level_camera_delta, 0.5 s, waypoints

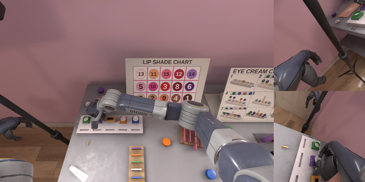R -204 615 290, 0 100 -1, -93 0 36, 1, tips 18 34 106, 19 57 108, 7 45 64, -10 41 58, -22 41 52. L -556 619 218, 0 100 0, -20 0 -98, 45, tips 15 -17 124, 24 -77 126, 6 -77 125, -10 -41 66, -21 -39 59. Base. Head 0 53. Camera 662, 0 80 60, 100 0 0

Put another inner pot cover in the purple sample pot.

R500509500500500500499t500503499i500497499m500500500r500499500l500500500 L500500500500500500501t500500500m500501500l500500500 B500500500
